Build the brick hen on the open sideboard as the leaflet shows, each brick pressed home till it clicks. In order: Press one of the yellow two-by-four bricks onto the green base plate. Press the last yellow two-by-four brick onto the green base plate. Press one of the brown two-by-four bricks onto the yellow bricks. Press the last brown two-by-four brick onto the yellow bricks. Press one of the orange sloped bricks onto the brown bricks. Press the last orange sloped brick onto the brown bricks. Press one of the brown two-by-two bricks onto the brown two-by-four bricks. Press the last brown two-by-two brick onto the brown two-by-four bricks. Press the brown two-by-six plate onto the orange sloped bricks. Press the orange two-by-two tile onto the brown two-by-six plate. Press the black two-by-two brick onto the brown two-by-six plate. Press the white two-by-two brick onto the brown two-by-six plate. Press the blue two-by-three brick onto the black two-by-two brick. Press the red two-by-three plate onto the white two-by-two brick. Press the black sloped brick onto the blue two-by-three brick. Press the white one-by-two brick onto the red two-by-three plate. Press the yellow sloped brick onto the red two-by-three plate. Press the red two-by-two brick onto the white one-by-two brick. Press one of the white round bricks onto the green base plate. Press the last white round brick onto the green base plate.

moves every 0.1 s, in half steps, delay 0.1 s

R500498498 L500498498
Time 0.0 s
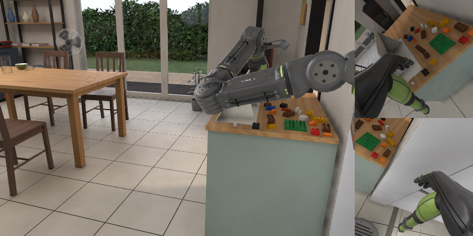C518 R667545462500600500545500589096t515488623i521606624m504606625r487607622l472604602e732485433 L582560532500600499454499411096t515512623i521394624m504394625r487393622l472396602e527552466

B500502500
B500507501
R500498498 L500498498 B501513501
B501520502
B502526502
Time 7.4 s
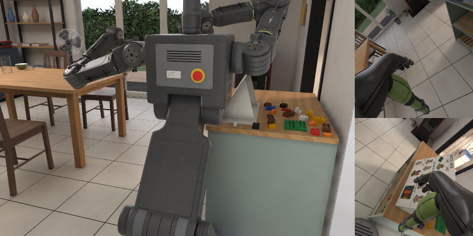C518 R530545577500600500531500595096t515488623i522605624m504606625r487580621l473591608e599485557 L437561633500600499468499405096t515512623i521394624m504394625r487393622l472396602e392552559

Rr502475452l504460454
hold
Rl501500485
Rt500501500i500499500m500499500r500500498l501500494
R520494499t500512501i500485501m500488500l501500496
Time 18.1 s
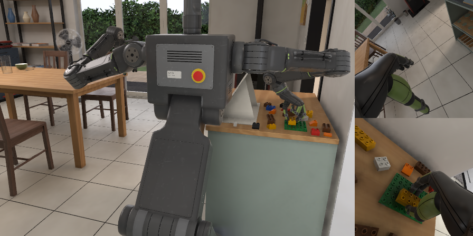C518 R633604570501600501594499466026t515526624i524567625m506568625r490542556l478542551e644534514 L437560633500600499468499405096t515512623i521394624m504394625r487393622l472396602e392553559

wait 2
R500500500
R500502500
R500504497
R500504497
R501504499
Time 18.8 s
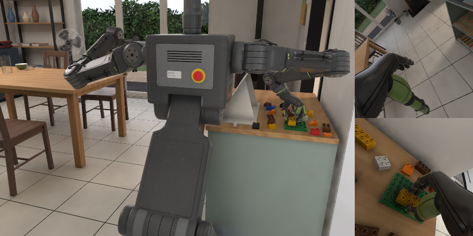C518 R632605570501600501594499466026t515526624i524567625m506568625r490542556l478542551e644535515 L437560633500600499468499405096t515512623i521394624m504394625r487393622l472396602e392553559

R501504499
R501506499
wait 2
R501506499t503528490i497485495m500487495r500501500
R500512497t505539483i497479492m499481492
R500516497t505540482i497478492
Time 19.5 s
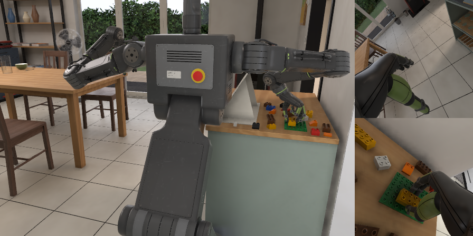C518 R633606570501600501594499466026t515526624i523567625m506567625r490543556l478542551e643535515 L436560633500600499468499405096t515512623i521394624m504394625r487393622l472396602e392553559

R498520496t506541481i497477492m499480492
R498526496
R498526496
R498526493
R498530493
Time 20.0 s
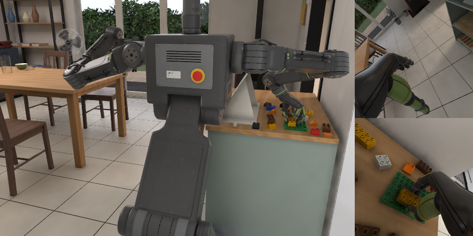C518 R632607570502600502594499466025t515528624i523567625m506568625r490543556l478542551e643536515 L436560632500600499468499405096t515512623i521394624m504394625r487393622l472396602e392553559

hold
R498530493
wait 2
R503500500t502522493i499488497m500489496
Rt499500500i500499500m500499500
R501502499t500498500i500502500m500502500
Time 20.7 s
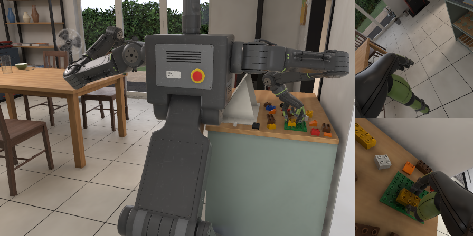C518 R633606570501600501594499466026t515527624i523568626m506568625r490543556l478542551e643536515 L437560632500600499468499405096t515512623i521394624m504394625r487393622l472396602e392553559

Rt500497500i500504500m500504500
R499498499t500490500i500511500m500511500r500499502l500499501
R500494497t500476499i500524499m500524499r500500504l501497503
R501482499t500475500i500523500m500523500r500499505l500499504
R503470500500498500500t500483500i501516500r500499503l501499503
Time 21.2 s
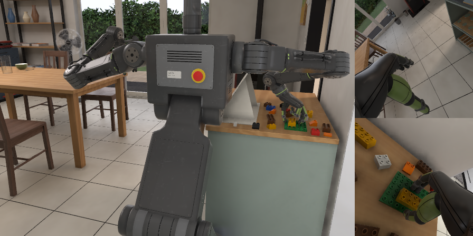C518 R632606569501600500594499466060t515510624i523585626m506585625r490542559l478540553e643536515 L437560633500600499468499405096t515512623i521394624m504394625r487393622l472396602e392553559

R510470509500490500500r500497504l501500506
R520476520501480501500r500498504
R529484528500472503500
R533488529499466501500r500500502
R534492531500464500500r500500502
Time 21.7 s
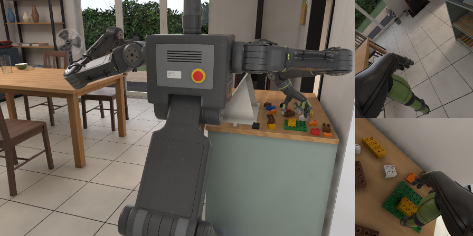C518 R637600575500600500598500483082t515498624i524595626m506595625r490540565l479539559e644533512 L437560633500600499468499405096t515512623i521394624m504394625r487393622l472396602e392553559

R533494532501464501500
R532496531501464501500
R532494531501464501500
R532494531501466501500e502490489
R533494532501466501500e502490489
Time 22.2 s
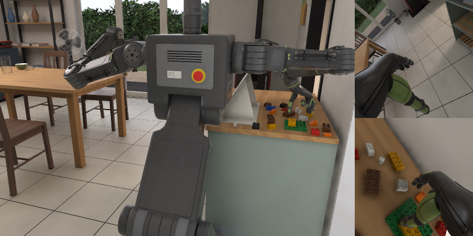C518 R646599584499600500599501517082t515498624i524595626m506595625r490540566l479539559e645532508 L437560633500600499468499405096t515512623i521394624m504394625r487393622l472396602e392553559

R532496531503464500500e501496490
R532496531501464499500e501498493
R532494531500464500500
R532494531500464503500
R532494531501466501500
